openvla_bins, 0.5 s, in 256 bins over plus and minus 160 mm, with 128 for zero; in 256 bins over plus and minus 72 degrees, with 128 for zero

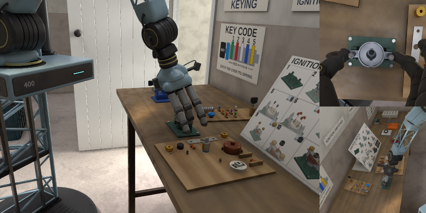R 79 23 895, 29 86 42, 29 34 -90, 83, tips 0 -57 176, 30 94 176, 0 49 178, -30 99 175. Camera 376, 3 -94 -33

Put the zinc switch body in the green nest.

128 127 128 128 128 128 143 128 116 129 128 128 128 128 144 130 128 128 128
